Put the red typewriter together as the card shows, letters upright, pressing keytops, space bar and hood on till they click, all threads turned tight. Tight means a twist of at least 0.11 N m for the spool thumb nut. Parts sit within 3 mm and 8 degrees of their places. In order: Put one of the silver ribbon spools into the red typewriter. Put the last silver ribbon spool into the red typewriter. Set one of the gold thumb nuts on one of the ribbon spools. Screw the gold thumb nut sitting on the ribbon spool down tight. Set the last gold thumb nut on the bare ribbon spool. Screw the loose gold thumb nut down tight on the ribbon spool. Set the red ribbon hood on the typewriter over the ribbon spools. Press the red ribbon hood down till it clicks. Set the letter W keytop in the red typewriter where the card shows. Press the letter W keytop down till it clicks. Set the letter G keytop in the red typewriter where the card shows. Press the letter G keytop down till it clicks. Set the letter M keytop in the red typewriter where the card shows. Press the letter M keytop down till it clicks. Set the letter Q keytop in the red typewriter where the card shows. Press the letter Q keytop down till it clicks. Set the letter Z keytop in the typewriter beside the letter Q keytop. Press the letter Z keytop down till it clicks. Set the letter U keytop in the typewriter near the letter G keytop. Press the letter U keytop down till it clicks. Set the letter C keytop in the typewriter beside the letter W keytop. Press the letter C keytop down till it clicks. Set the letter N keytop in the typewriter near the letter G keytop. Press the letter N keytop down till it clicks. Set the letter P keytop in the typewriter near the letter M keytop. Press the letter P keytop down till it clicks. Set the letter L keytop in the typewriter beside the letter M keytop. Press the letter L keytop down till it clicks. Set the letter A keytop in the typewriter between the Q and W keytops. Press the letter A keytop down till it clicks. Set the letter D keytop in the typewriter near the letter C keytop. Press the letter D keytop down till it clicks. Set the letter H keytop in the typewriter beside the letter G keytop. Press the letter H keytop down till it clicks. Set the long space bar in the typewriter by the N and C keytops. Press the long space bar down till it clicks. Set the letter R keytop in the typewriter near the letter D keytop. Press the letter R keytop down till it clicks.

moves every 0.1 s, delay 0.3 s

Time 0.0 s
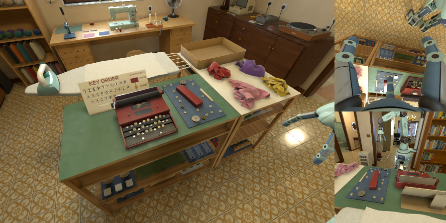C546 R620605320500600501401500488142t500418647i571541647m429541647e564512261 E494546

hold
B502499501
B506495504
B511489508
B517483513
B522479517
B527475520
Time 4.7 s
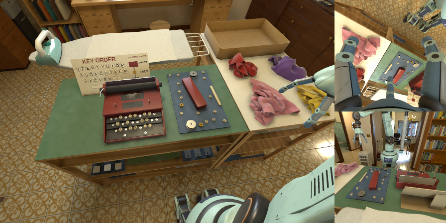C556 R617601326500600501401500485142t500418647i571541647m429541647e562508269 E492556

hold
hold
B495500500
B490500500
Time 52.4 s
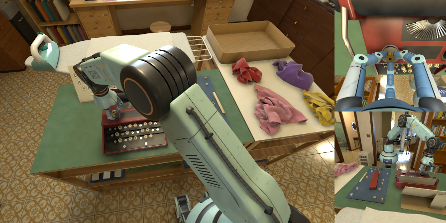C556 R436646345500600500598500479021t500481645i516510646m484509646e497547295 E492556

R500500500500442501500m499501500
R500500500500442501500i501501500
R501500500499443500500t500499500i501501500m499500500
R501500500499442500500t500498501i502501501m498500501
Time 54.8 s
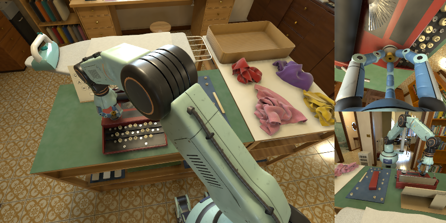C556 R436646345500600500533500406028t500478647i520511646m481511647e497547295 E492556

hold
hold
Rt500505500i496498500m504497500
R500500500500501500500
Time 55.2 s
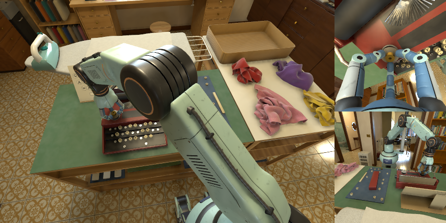C556 R436646345500600500559500420028t500478647i520511646m481511647e497547295 E492556

R500501500500503500500t500505500i496498500m504497500
R500501500500504500500t500501500i496498500m504498500
R500501500500506500500t500503499i497499499m503498499
R500501500500514500500t500509496i490495495m510494495
R500501500500524500500t500515493i483491490m516490490
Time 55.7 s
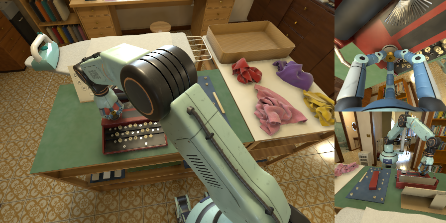C556 R436646345500600500557500418020t500482647i516509646m485509647e497547295 E492556

R500501500500537500500t500513493i484492490m515491490
R500500500500549500500t500510495i488494493m512492493
R500500499500553500500i487494493m512492492
R500500499500554499500t500512494i485493492m514490491
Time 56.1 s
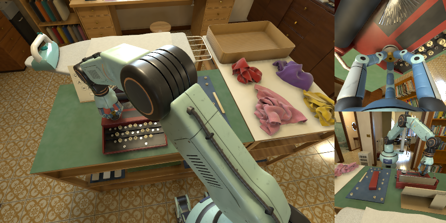C556 R436646345500600500532500405015t500484646i515507646m487508646e497547295 E492556

R500500500500554499500t500513493i483492490m516489489
R500500500500554500500t500514493i482492490m517489489
R500500500500554500500
R500500499500554500500
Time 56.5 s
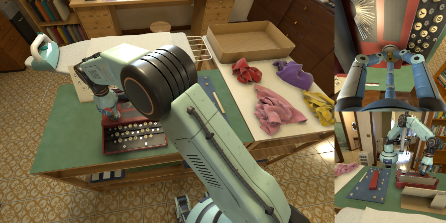C556 R436646345500600500454500411015t500484646i515507645m487508646e497547295 E492556

R500499499500554500500
R500499500500554500500
R500500500500553500500
R500500500501554500500
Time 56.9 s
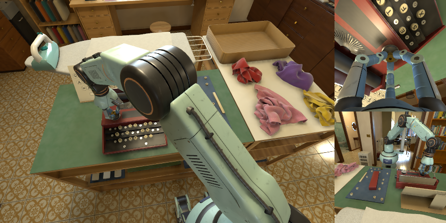C556 R436646345500600500404500473015t500485646i514507645m487508646e497547295 E492556

R500499500501554500500
R500499500500555500500
R500499500500554500500
R500499500500554500500i482493490m516488489
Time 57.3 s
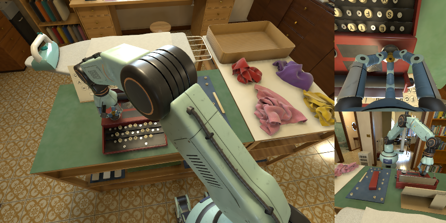C556 R436646345500600500414500551015t500485646i514507645m487508646e497547295 E492556

R500499500500555500500
R500499500500554500500
R500499500501554500500
R500499500501554500500
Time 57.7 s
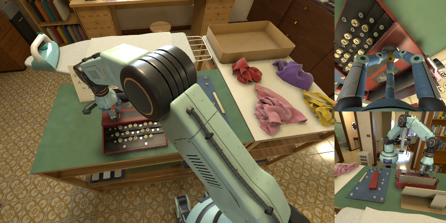C556 R436646345500600499479501598015t500485646i514507645m487508646e497547295 E492556

R500499500500555500500
R500499500500555500500
R500499500500554499500
R500499500500554499500
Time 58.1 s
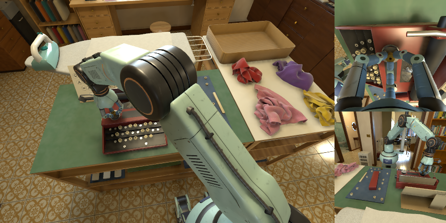C556 R436646345500600499557500582015t500485646i514507645m487508646e497547295 E492556

R500499500501554500500
R500499500501553500500
R500499500500540499500
R500499500500527499500
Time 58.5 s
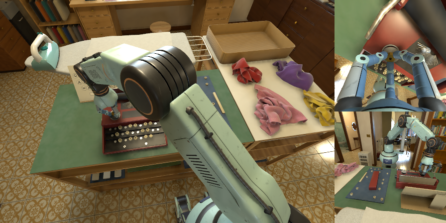C556 R436646345500600499599500514015t500485646i514508645m487508646e497547295 E492556

R500499500500514500500
R501499500500505500500
hold
hold
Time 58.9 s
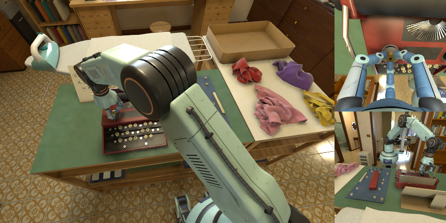C556 R436646345500600499592500461015t500485645i514508645m487508646e497547295 E492556

R500499500500499500500t500510495i486494492m513490492
R500499500500498500500t500504499i495498498m504497498
R500499500500497500500t500499500i501500500m499501500
R500500500500493500500t500497500i503501500m498502500
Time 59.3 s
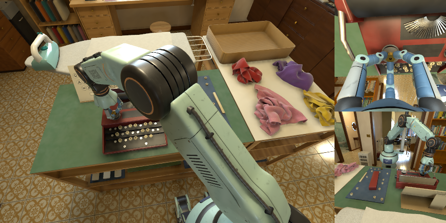C556 R436646345500600499592500460015t500485646i514508645m487508646e497547295 E492556

R500500499500475500500t500496500i503502500m497502500
R501500499500456500500
R500500500500447500500i501501500m498501500
R500500500500446500500t500498500i501501500m498501500
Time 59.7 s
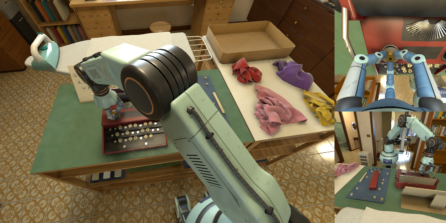C556 R436646345500600499597500478021t500481646i517509646m484509646e497547295 E492556

R500500500500445500500i501501500
R500500500500445500500
R500500500499445500500
R500500500499445500500i501501501
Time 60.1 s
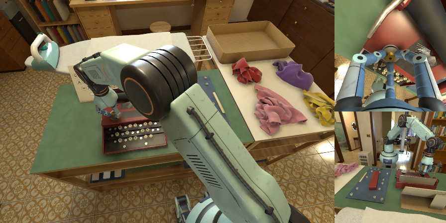C556 R436646345500600500583500555026t500479646i518510646m482511646e497547295 E492556

R501500500500445501500t500499501
R500500500500446501500
R500500500500445500500
R500501500500445500500
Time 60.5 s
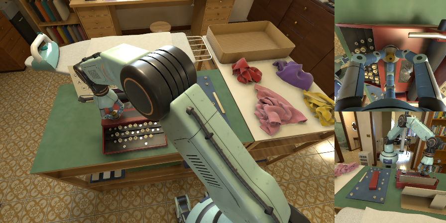C556 R436646345500600500515500599028t500478646i519511646m481511646e497547295 E492556

R500501500499445500500
R500500500499445500500i501499500
R500500500500445500500
R500501500500446500500
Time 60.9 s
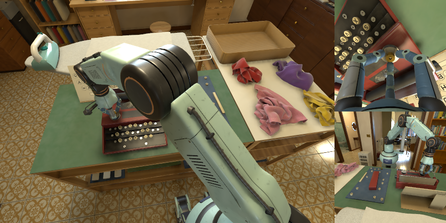C556 R436646345500600499437500577028t500477647i519512647m481511646e497547295 E492556

R500500500500446500500
R500500500500445500500
R500500500500446500500
R500500500499446500500
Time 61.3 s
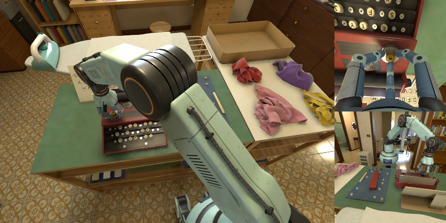C556 R436646345500600499400500505028t500477647i519511646m481511646e497547295 E492556

R500500500499445500500
R500500500500448501500
R500500500500468501500
R500500500500489500500
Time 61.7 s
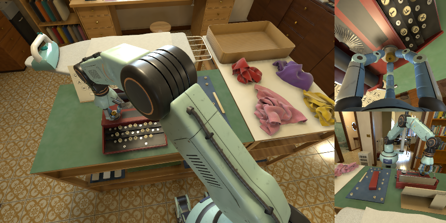C556 R436646345500600499429500430028t500477647i519511646m481511646e497547295 E492556

hold
hold
R500501499500501500500t500506499i496498500m503498500
R500501499500502500500
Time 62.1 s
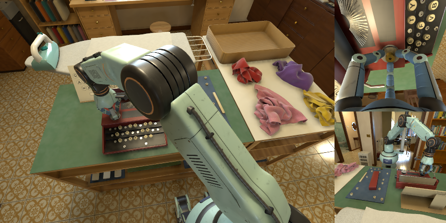C556 R436646345500600499452499412028t500477647i519511646m481511646e497547295 E492556

R500501500500503500500t500501499i496498500m503498500
R500501500500504500500i496498500m504498500
R500501499500510500500t500505498i497498499m503499499
R500501500500519500500t500512496i490495495m510495495
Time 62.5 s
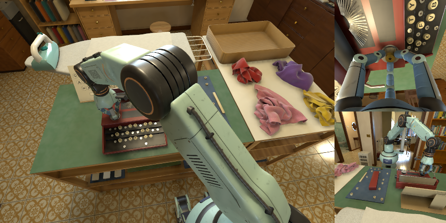C556 R436646345500600499449499414023t500479647i516509646m484509646e497547295 E492556

R500501500500531500500t500516493i483491489m517491489
R500501500500544500500t500514493i482491488m518489488
R500500500500551499500m516488489
R500500500500554499500i483491490m516488490
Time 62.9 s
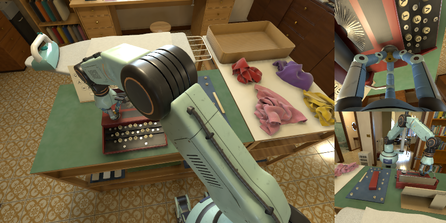C556 R436646345500600499427499432016t500484645i514507645m487509645e497547295 E492556

R500500500500554500500
R501500500500554500500
R501500500500554500500
R501500500500554499500
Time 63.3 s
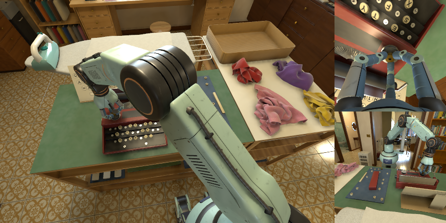C556 R436647345500600499400500505015t500484645i513507645m487509645e497547295 E492556

R501500500500549499500
R501500500500541500500
R501500500500537500500
R501500500500535500500m515487490
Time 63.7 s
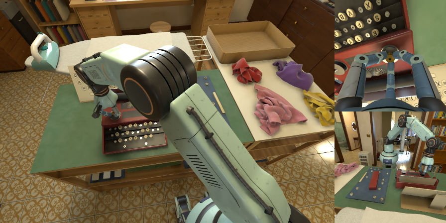C556 R436647345500600499433501574015t500484645i513507645m487510645e497547295 E492556

R500500499500534499500
R500500499500534499500
R501500499500534500500
R501500499500534500500
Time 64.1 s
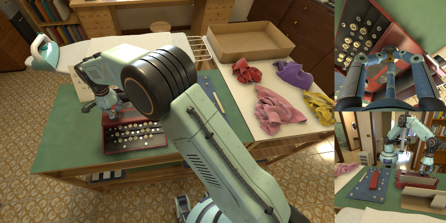C556 R436647345500600499480501598015t500484645i514506645m487510645e497548295 E492556

R500500500500534500500i482493490m513485490
R500500500500534499500
R500500499500535499500i481495490
R499500499500535500500
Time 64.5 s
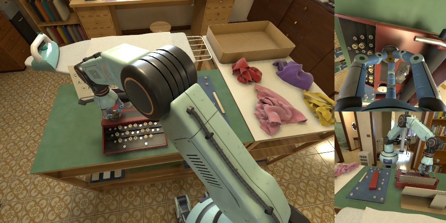C556 R436647345500600499531501595015t500484645i514505645m488511645e497547295 E492556

R499500500500529500500i480497490m511483490
R500500500500520500500
R500500500500514500500i479500491m511481490
R501499500500512500500
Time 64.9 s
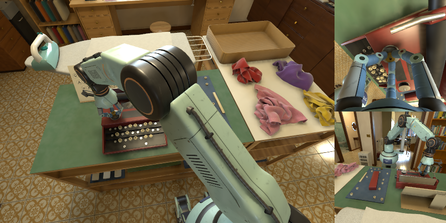C556 R436647345500600499572501569015t500485645i515503645m488511645e497548295 E492556

R501499499500511500500i479503491m510480490
R500500499500511500500
R500500499500512500500i478505490m510479489
R501500499500512500500
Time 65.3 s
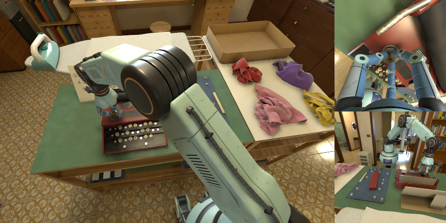C556 R436647345500600499584501554014t500485645i514502645m488511645e497547295 E492556

R500500500500498500500t501512494i477506490m509478490
hold
hold
Rt501512494i478506490m510478489
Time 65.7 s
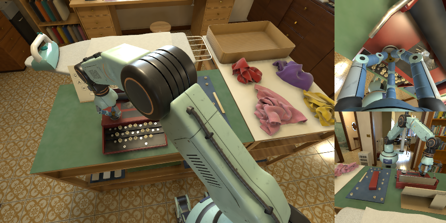C556 R436647345500600499589501546014t500485645i514502644m488511645e497548295 E492556

hold
Rt501509496i484501493m511486492
Rt500503499i495501498m503494498
Rt500499500i501500500m500501500
Rt500497500i502502500m497501500
R500500500t500497500i502502500m497501500
R500497500
R500493500m498500500
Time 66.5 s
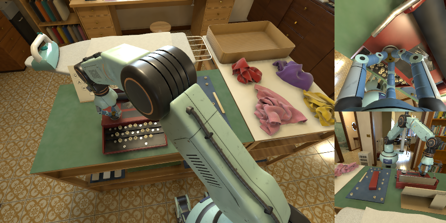C556 R436646345500600499588501548017t500484645i516503645m487512645e497548295 E492556

R500492500i500501500m499500500
R500493500t500498500i502504500m498500500
R500495500t500497501i502505501m498500501
Rt500497501i502505501m497500501
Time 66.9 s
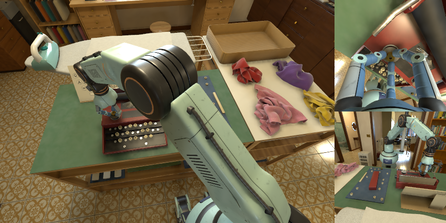C556 R436645345500600499588501548022t500481645i517504645m484512645e497547295 E492556

Rt500498501
Ri501502501
hold
R502496500t500499500
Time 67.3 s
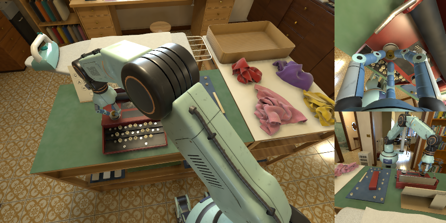C556 R436643345500600499588501548028t500478646i519510646m481512646e497546295 E492556

R506492499500499500500
R519492497500493500500i500501500
R535495495500486500500
R549497493500479500500
R558499491500475500500
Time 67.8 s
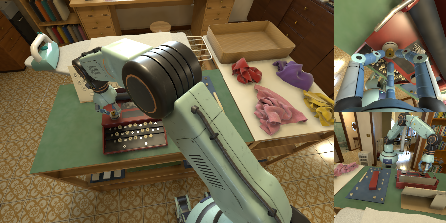C556 R438641344500600499587501550029t500477646i520511647m481512646e501542294 E492556

R564500490500473500500
R565500489500472500500
R566499489500471499500
R566499490500472499500
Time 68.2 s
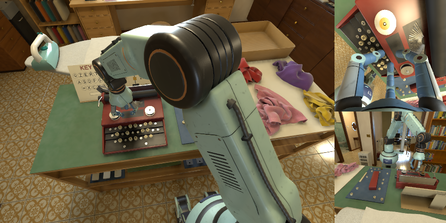C556 R460640341499600500566501575030t500477646i520512647m481512646e515529290 E492556

R566500490499472499500
R565500490499472499500
R566500490500471499500
R566500490500471499500
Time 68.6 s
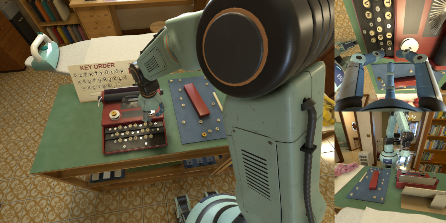C556 R489640337499600500529500596030t500477646i520512647m481512646e530519284 E492556

R565502491500472499500
R564506491500472499500
R558517491500472499500
R550529493500473499500
